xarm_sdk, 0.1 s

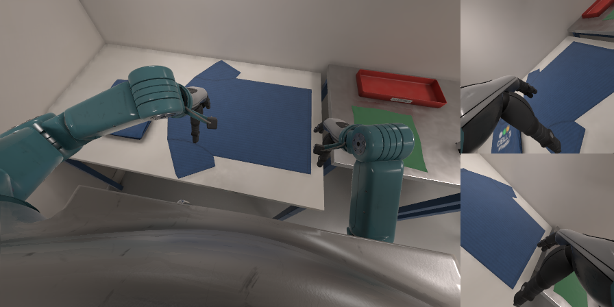R 405 -204 235, 0 0 -100, 100 0 0, 96, tips 15 -12 123, 21 106 124, 4 106 125. L 383 146 303, 0 0 -100, -100 0 0, 96, tips 15 12 123, 21 -106 124, 4 -106 125. Base. Camera 92 12 706, 45 8 -89, 18 -98 0
right.set_servo_cartesian([405.4, -204.3, 234.9, 180.0, -0.1, 90.0])
right.set_gripper_position(850)
right.move_thumb(15.0, -12.0, 123.1)
right.move_index(21.2, 105.6, 124.3)
right.move_middle(4.0, 106.3, 125.3)
left.set_servo_cartesian([383.1, 146.2, 302.7, 179.9, 0.0, -90.0])
left.set_gripper_position(850)
left.move_thumb(15.2, 12.0, 123.1)
left.move_index(21.2, -105.7, 124.2)
left.move_middle(4.1, -106.2, 125.3)
base.move(0.0, 0.0, 0.0)

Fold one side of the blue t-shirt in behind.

right.set_servo_cartesian([405.3, -204.7, 234.8, 180.0, 0.0, 90.0])
left.set_servo_cartesian([383.0, 145.8, 302.9, 180.0, 0.0, -90.0])
base.move(1.2, 8.1, -1.7)
